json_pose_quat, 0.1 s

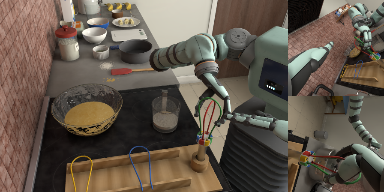R 478 -31 213, 67 19 -72, -25 97 3, 49, tips 12 8 105, 17 70 106, 3 68 105. L 542 139 282, 14 -45 -88, -27 84 -47, 24, tips 47 -87 62, 22 -118 84, 3 -130 85. Base. Camera 927 267 657, -49 -64 -59, -79 61 0
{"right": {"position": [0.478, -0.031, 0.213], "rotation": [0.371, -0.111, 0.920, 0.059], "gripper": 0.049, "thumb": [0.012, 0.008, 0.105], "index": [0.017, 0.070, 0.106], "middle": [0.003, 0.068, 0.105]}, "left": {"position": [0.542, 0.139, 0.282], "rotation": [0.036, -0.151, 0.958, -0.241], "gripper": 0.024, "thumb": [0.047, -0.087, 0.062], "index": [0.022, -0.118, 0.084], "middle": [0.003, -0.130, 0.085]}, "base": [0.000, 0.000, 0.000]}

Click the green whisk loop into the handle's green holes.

{"right": {"position": [0.477, -0.031, 0.211], "rotation": [0.375, -0.004, 0.927, 0.009], "gripper": 0.034, "thumb": [0.012, 0.011, 0.105], "index": [0.017, 0.066, 0.106], "middle": [0.003, 0.069, 0.105]}, "left": {"index": [0.023, -0.120, 0.082], "middle": [0.003, -0.131, 0.084]}}
